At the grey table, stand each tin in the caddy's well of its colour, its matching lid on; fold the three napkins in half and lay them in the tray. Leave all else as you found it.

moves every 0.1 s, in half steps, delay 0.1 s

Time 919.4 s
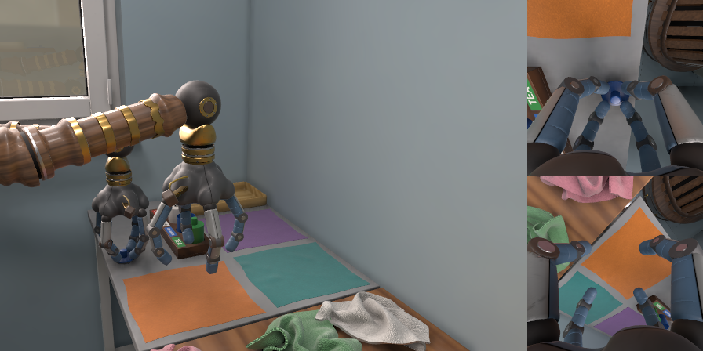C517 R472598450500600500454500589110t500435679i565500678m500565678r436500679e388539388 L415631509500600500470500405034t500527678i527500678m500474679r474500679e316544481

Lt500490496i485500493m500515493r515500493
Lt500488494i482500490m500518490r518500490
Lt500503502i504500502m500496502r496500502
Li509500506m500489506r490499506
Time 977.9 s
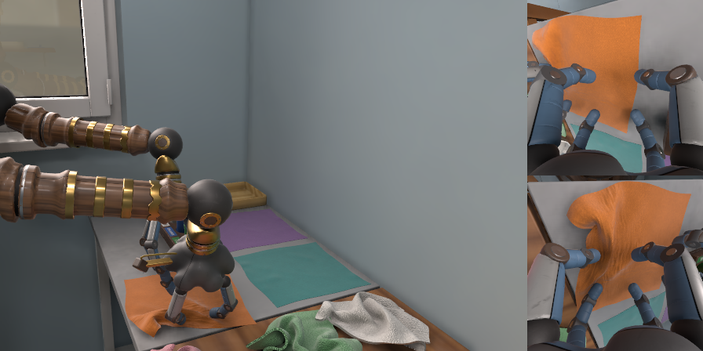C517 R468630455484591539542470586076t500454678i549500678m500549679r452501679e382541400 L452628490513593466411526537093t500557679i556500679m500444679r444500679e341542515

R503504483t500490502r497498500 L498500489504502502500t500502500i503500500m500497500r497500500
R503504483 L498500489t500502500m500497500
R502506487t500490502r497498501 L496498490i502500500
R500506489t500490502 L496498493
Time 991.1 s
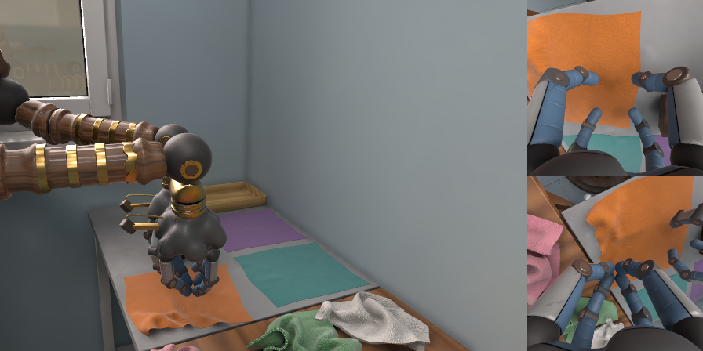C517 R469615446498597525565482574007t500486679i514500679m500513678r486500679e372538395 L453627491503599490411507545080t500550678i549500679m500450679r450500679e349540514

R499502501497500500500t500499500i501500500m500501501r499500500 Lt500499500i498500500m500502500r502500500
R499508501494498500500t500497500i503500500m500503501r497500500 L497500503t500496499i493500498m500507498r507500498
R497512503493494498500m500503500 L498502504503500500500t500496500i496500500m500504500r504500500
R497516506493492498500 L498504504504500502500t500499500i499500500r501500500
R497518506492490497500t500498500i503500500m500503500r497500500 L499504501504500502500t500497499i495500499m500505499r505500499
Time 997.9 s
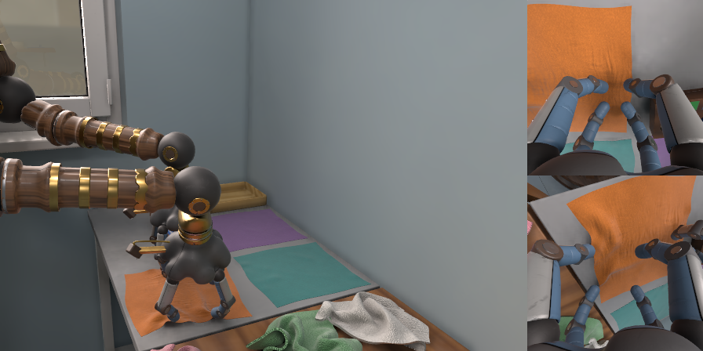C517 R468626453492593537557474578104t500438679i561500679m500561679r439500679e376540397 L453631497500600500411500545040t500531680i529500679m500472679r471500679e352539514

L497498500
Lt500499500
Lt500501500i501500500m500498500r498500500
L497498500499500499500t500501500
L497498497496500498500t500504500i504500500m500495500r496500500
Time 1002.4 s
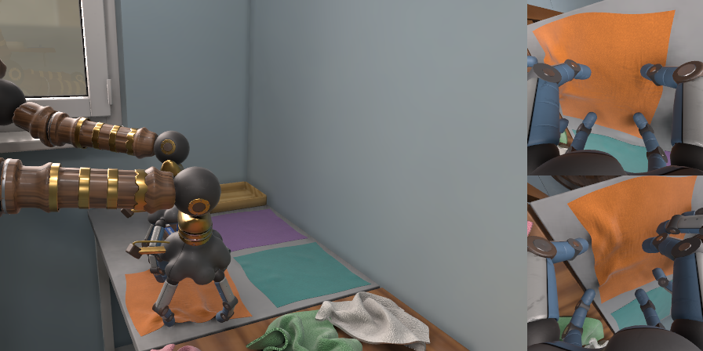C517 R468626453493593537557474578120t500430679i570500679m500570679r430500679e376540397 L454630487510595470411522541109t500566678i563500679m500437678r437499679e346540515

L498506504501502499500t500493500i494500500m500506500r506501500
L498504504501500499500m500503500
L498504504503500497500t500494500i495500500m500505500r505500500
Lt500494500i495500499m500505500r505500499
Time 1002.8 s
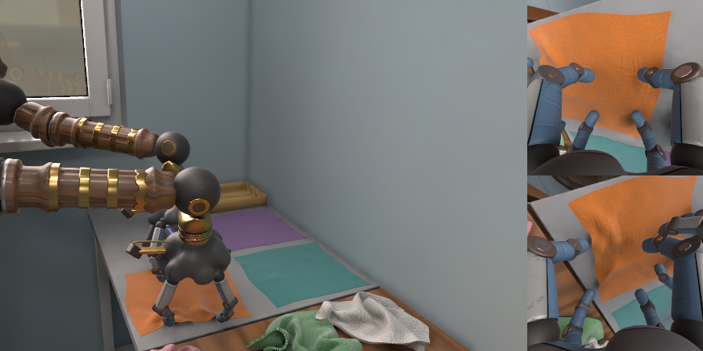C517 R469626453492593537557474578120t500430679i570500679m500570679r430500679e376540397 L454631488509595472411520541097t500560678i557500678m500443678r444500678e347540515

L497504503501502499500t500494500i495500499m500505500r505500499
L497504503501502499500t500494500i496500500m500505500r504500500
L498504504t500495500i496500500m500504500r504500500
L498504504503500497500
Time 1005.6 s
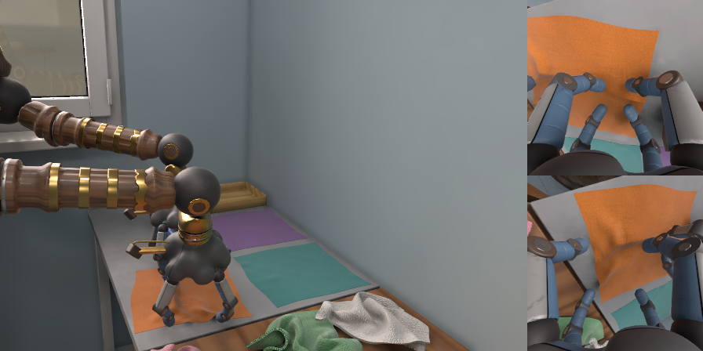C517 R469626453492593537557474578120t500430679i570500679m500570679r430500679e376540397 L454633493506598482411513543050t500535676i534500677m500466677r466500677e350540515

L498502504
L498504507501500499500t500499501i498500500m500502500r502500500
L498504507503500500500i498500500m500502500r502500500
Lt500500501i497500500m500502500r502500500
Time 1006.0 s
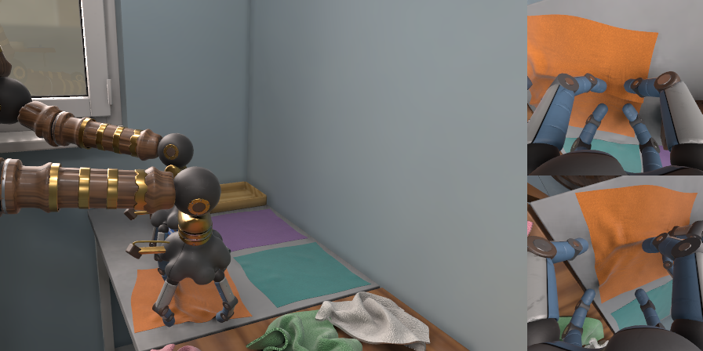C517 R468626453493593537557474578120t500430679i570500679m500570679r430500679e376540397 L454633493505599484411512543045t500533676i532500677m500468677r468500676e350539515

Lt500500501m500502500r502500500
Lt500499501m500502500r502500500
L500502503i498500499m500502499r502500499
Lt500498500i496500499m500504499r504500499
L501504501t500496499i494500498m500506498r506500498
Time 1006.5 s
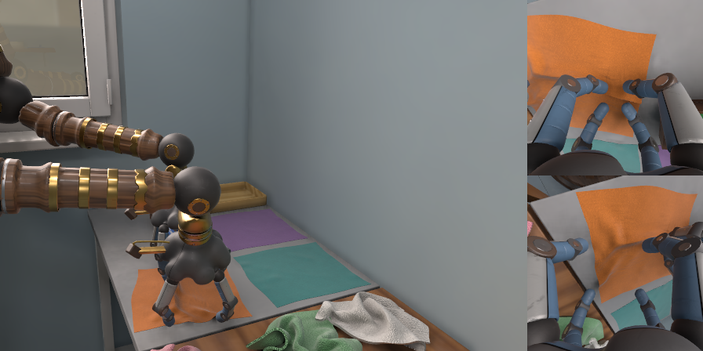C517 R468626453493593537557474578120t500430679i570500679m500570679r430500679e376540397 L454633494504599484410511543040t500531677i528500676m500471676r471500676e350539515

L503506500i494500498m500506498r506500498
L503504500501502499500t500496499
L503504500t500496499i497500499m500503499r503500499
hold
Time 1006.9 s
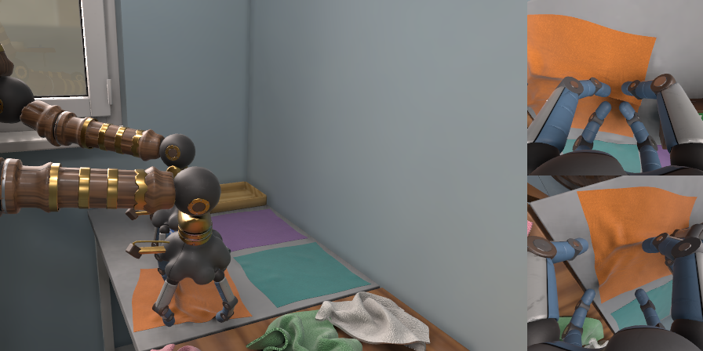C517 R468626453492593537557474578120t500430679i570500679m500570679r430500679e376540397 L455634494504599485411510544031t500527676i523500674m500477674r477500674e351539516

L503502503500500497500i498500500m500502500r502500500
Lt500498500
L501502504501500499500
Li498500500m500502500r502500500
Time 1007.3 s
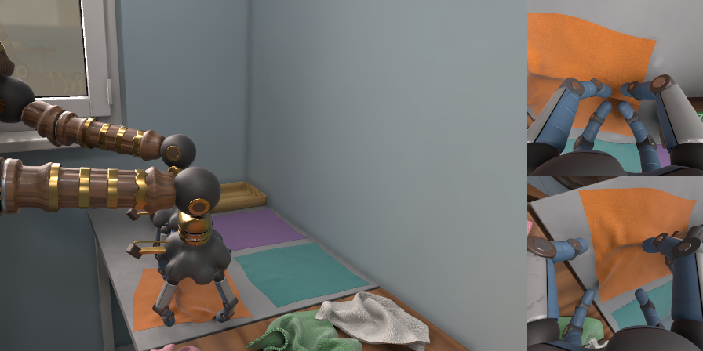C517 R468626453493593537557474578120t500430679i570500679m500570679r430500679e376540397 L455634495504599486411510544026t500524675i521500674m500479674r478500674e352539516

L501502501t500499501
Lm500502500r502500500
Lt500498501i498500500
L499502501t500498500m500502500r502500500
Lt500497499i498500499
Li498500499m500503499r503500499
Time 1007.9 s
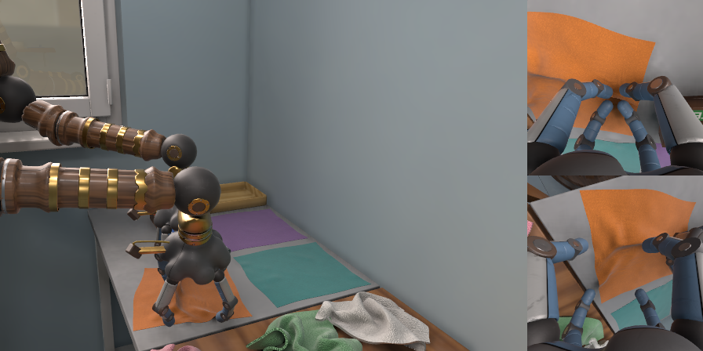C517 R468626453493593537557474578120t500430679i570500679m500570679r430500679e376540397 L456634495504599486411510544022t500523676i518500674m500481674r481500674e352539516

Li498500499
hold
Lt500499500i499500500r501500500
Lt500498500i498500500m500502500r502500500
L500500500503500500500t500497500i497500499m500503499r503500499
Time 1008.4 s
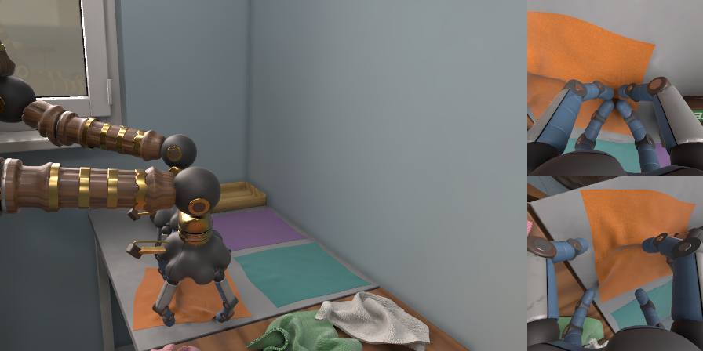C517 R468626453493593537557474578120t500430679i570500679m500570679r430500679e376540397 L456634495504599486411510544017t500521675i516500674m500484673r484500674e352539516

Li496500499m500503499r503500499
L497502500503500500500t500497499i496500499m500503499r503500499
L496500501504500502500t500500501i501500501m500499501r499500501
L496500501504500502500t500499501i500500501m500500501r500500501
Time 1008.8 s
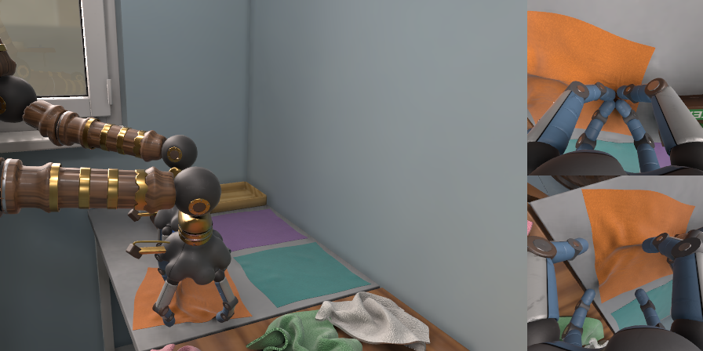C517 R469626453492593537557474578120t500430679i570500679m500570679r430500679e376540397 L456634495504599489411508544012t500518675i513500673m500486673r486500673e353539516

L497500500503500500500t500500501i502500501m500499501r499500501
L497500500503500500500t500501501i502500501m500499501r498500501
L499502501504500502500t500500501i499500500m500501500r500500501
L499502501504502502500t500499500i497500500m500502500r502500500
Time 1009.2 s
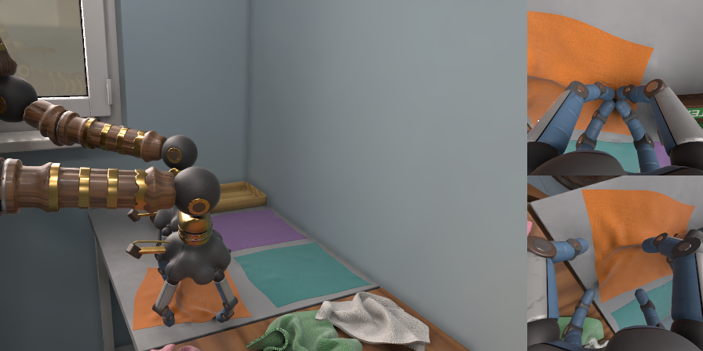C517 R468626453493593537557474578120t500430679i570500679m500570679r430500679e376540397 L456634495503600491410506544011t500517675i515500674m500486674r486500674e353538515

L499500501506502500500t500498500i496500499m500504499r504501499
Lt500497499i495500498m500506498r505501498
L499500501503500500500t500497499i495500498r505501498
Lt500496499i495500498r505501498
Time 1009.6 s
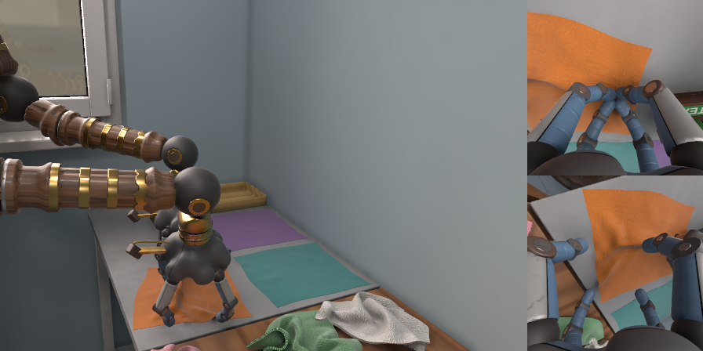C517 R469626453492593537557474578120t500430679i570500679m500570679r430500679e376540397 L456634495502600495411504545007t500515675i511500674m500488674r487499674e354538515

Lm500505498r505501498
Lm500505497r506501497
Lt500496498i495499498m500506497
Lr507501497
L500502500
hold
Lt500495498m500507497
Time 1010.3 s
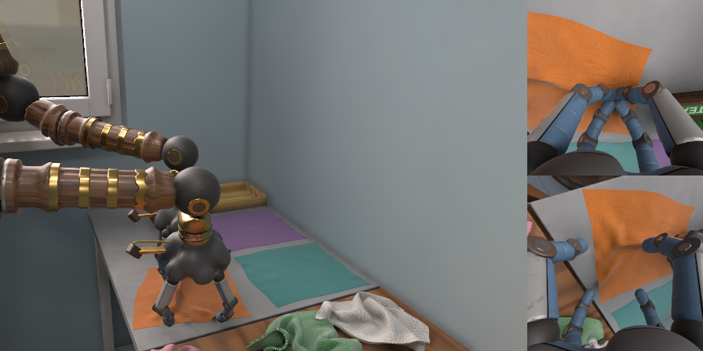C517 R468626453492593537557474578120t500430679i570500679m500570679r430500679e376540397 L456634495502600495411504545007t500515676i510501674m500488675r488499675e355538515

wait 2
L499500501i495499497m500507496r507501496
L499498501
L497496500i494499497
L497492500
L499490501t500498500i499499500m500503499r503501499
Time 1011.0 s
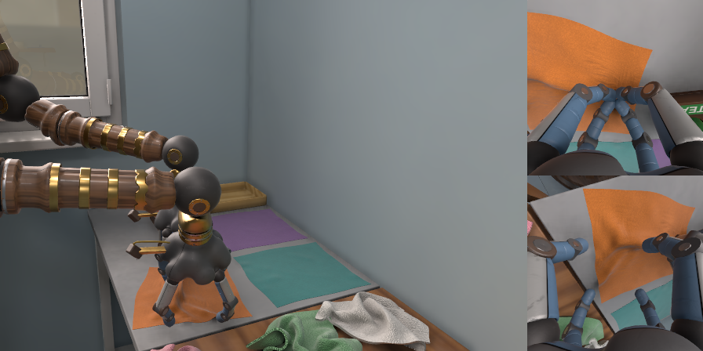C517 R469626453492593537557474578120t500430679i570500679m500570679r430500679e376540397 L456634495502600495411504545006t500514676i510501674m500488675r488499675e354538515

L499490501t500501501i502499502m500499501r500501501
L497490500i502499501
L497488500t500499500i500499500m500501500
L499486501m500502499r502500499
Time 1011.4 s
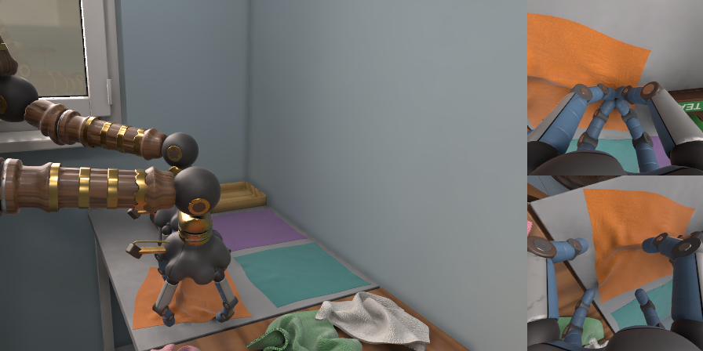C517 R469626453492593537557474578120t500430679i570500679m500570679r430500679e376540397 L456632495502600495411504545009t500515677i512500676m500487676r487500676e354538515

L499484501i499500500
L497486500
L497486500t500498499m500503499
L497488500
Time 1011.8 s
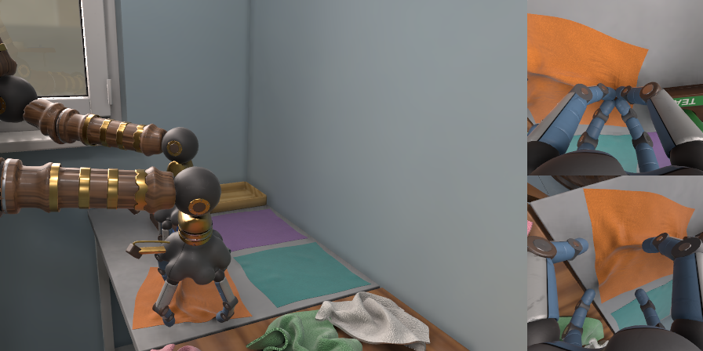C517 R469626453492593537557474578120t500430679i570500679m500570679r430500679e376540397 L456629495502600495411504545008t500514677i511500676m500487676r487500676e353539515

L497490500
Li499500499
hold
hold
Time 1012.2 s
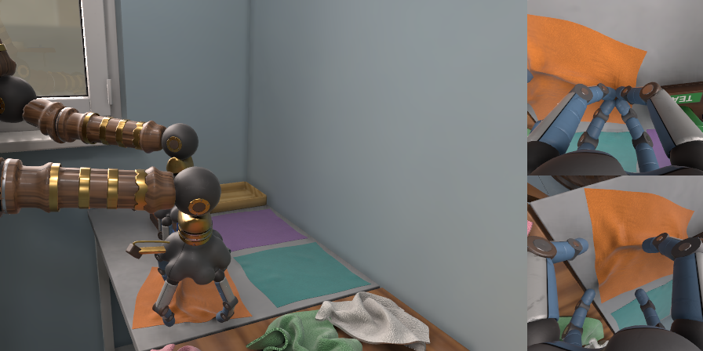C517 R469626453492593537557474578120t500430679i570500679m500570679r430500679e376540397 L456627496502600495411504545007t500514677i511501676m500487677r487500676e353539515

R497500503i499500500m500499500r501500500
R496500507t500503500i497500500m500497500r503500500
R497500511 L497498500
R497500514t500506499i492500499m500492499r508500499
R494502517t500504500i496500500m500496500r504500500
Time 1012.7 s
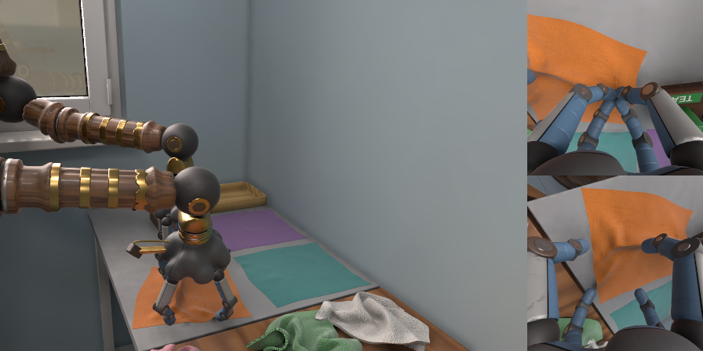C517 R468626454492593537557474578115t500432679i568500679m500567679r432500679e376540397 L456627495502600495411504545007t500514677i511501676m500488677r487500676e353539515

R494502517i497500500m500497500r503500500
R494502517t500506499i492500499m500492499r508500499
R494502517t500504500i495500500m500495500r505500500
R495500515t500504500i496500500m500496500r505500500
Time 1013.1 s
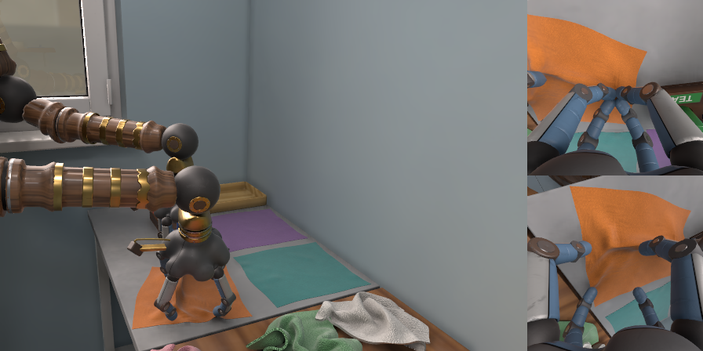C517 R467627458492593537557474578102t500439678i560500678m500560678r440500678e377540398 L456627495502600495411504545007t500514677i511501676m500488677r487500676e353539515

R495500515t500504501i497500501m500497501r503500501
R495500513t500500501i499500500m500499500r501500500
R496502507t500504499i493500499m500493499r507500499
R497506503t500501500i499500500m500499500r502500500
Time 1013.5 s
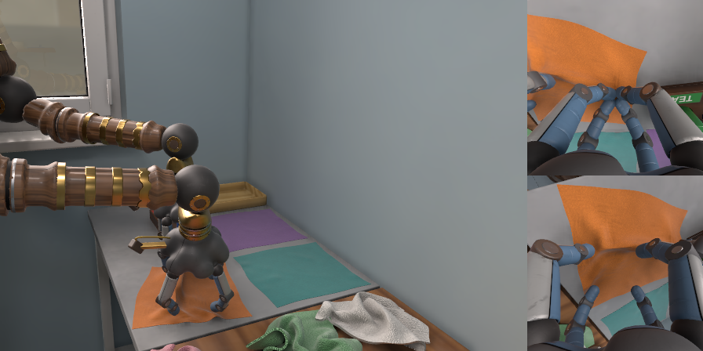C517 R467627461492593537557474578096t500442679i557500678m500557679r443500679e377540398 L456627495502600495411504545007t500514677i511501676m500488677r487500676e353539515

R497508500t500505499i494500499m500494499r507500499
R497508500t500500501i502500501m500502501r497500501
R497508500
R499506501
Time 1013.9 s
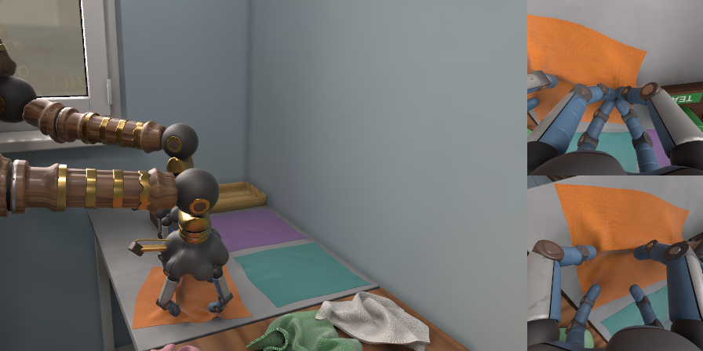C517 R467630461492593537557474578090t500445679i554500678m500554678r446500679e378540399 L456627495502600495411504545007t500514677i511501676m500488677r487500676e353539515

R500504500t500499500
hold
Rr498500500
hold
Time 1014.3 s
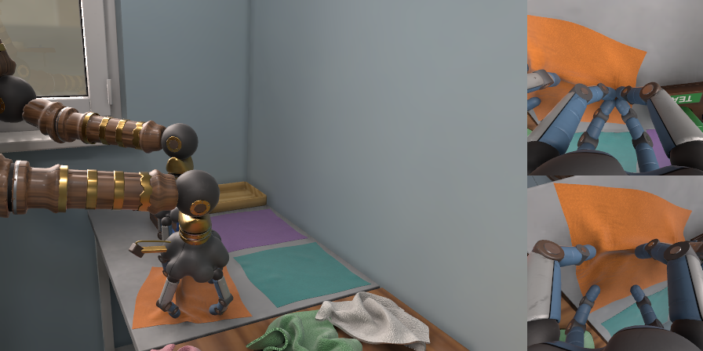C517 R467630461492593536557475578092t500444678i556500679m500556679r445500679e378540399 L456627495502600495411504545007t500514677i511501676m500488677r487500676e353538515

hold
R500504500500498497500t500501500i497500499m500497499r502500500
R501506499497498497500t500505499i491500498m500491498r508500498
R504506499t500509498i486500497m500485497r514500497
R504506499499500499500t500510498i486500497m500485497r515499497
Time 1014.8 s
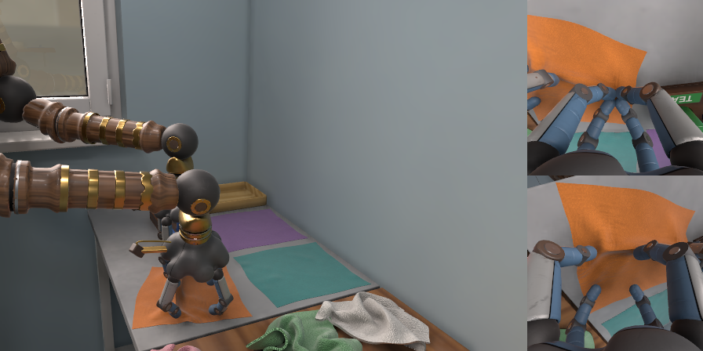C517 R467631461492594534557476579083t500447678i551500678m500550678r450501678e378540399 L456627495502600495411504545007t500514677i511501676m500488677r487500676e353539515

R504504499497500497500t500509498i489500497m500489497r512499497
R503500500497500497500t500505500i495500499m500495499r505500499
R501500499497500497500t500506500i493500499m500493499r507500499
R501500499496500498500t500503501i497500501m500498501r502500501
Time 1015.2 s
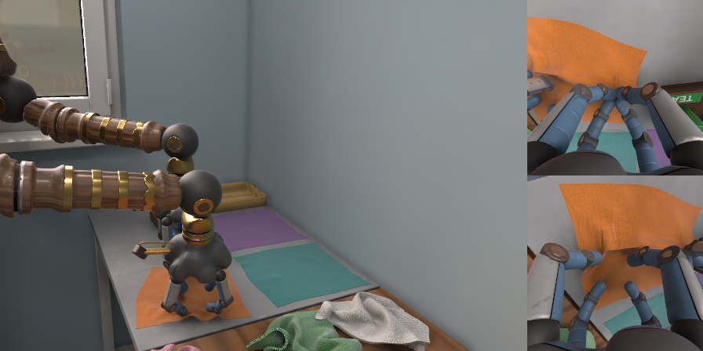C517 R469632460494595532556477579059t500459676i538500675m500537675r463500675e379541400 L456627495502600495411504545007t500514677i511501676m500488677r487500676e353539515

R501500499496500498500t500496503i506500504m500507504r493500504
R503500497496500498500t500496502i506500503m500506503r494500503
R503502497496500498500t500500501i499500500m500498500r502500500
R503504497t500505499i490500497m500489497r511500497
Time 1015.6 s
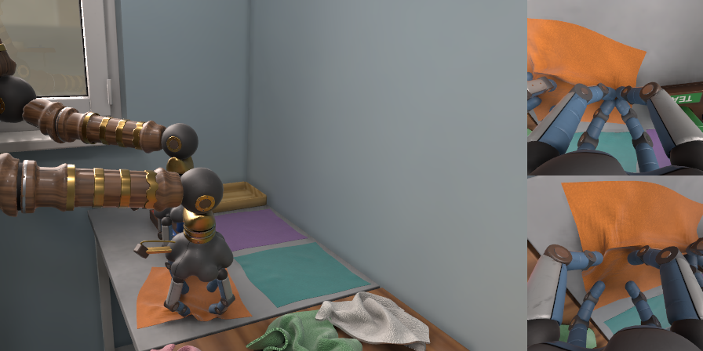C517 R470632460494596529556479580061t500459677i540500678m500540678r460500678e380541400 L456627496502600495411504545007t500514677i511501676m500488677r487500676e353539515

R503504497496500498500t500507498i487500496m500486496r513500496
R503504497t500507498i489500497r510500497
R501500499497498497500t500506499i493500498m500493498r507500498
R501500499496498498500i495500499m500495499r505500499
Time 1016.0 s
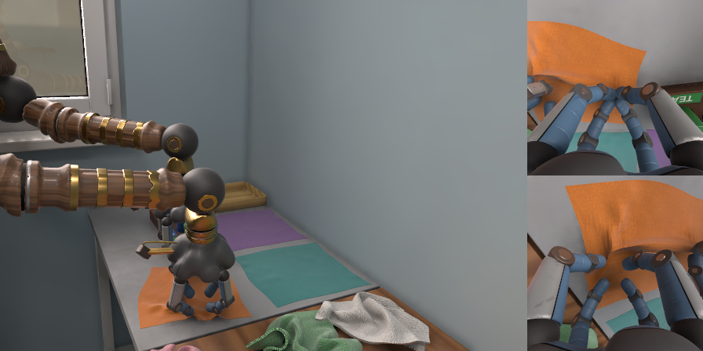C517 R471633459495596526556481581039t500468675i527500674m500527674r473500674e381541401 L456627495502600495411504545007t500514677i511501676m500488677r487500676e353539515

R501500499496500498500t500504499i496500499m500496499r504500499
R501500499496500498500t500503499i496500499m500496499r504500499
R500498500t500503500
Ri498500500m500497500r503500500
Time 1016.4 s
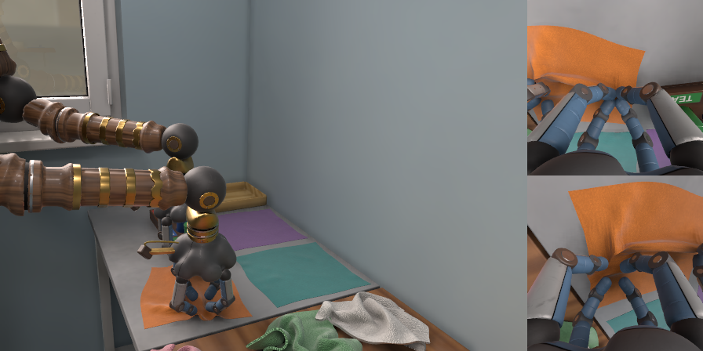C517 R471633459495597524556483581030t500472675i523500673m500522673r478500673e382541401 L456627495502600495411504545007t500514677i511501676m500488677r487500676e353539515

Rt500502500i498500500
Rt500502500i498500500m500498500r502500500
Ri500500501m500500501r500500501
Ri500500501m500500501r500500501
R499500499499500499500t500503500i497500500m500497500r503500500
R499500499496500498500m500496499r504500499
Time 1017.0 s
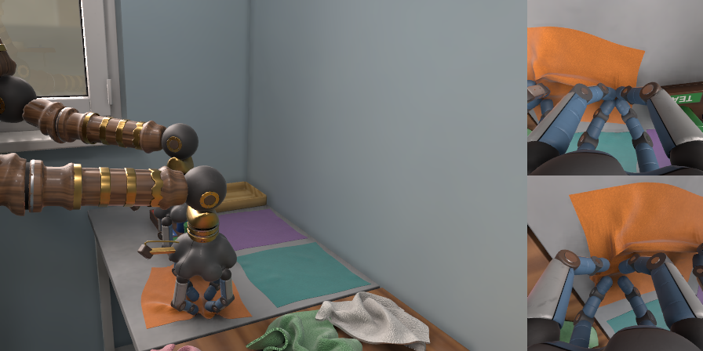C517 R472633459495597524556483581027t500474675i521500674m500520674r480500674e382541401 L456627495502600495411504545007t500514677i511501676m500488677r487500676e353539515

R500500500496500498500t500503499i496500499m500496498r504500499
R500500500496500498500t500503499i496500499m500496499r504500499
R499500499494500500500
R499500499493500498500m500499500r501500500
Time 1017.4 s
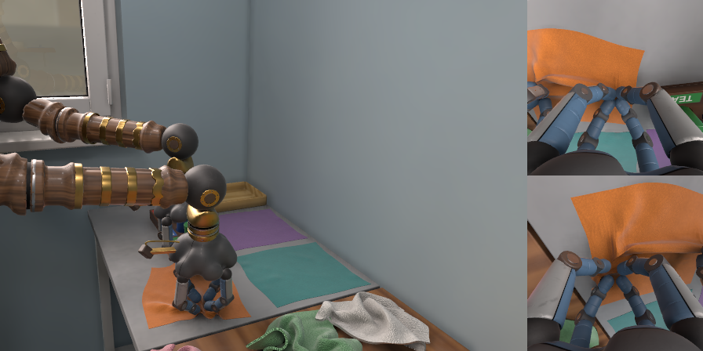C517 R472633458496598520555485582018t500478674i516500673m500515673r485500673e382542402 L456627495502600495411504545007t500514677i511501676m500488677r487500676e353539515

R500500500493500498500t500498502i503500503m500503503r497500503
R499500499t500496503i506500504m500506504r494500504
R499500499496502498500t500497502m500505503r495500503
R499502499493502498500t500499501i501500501m500501501r499500501
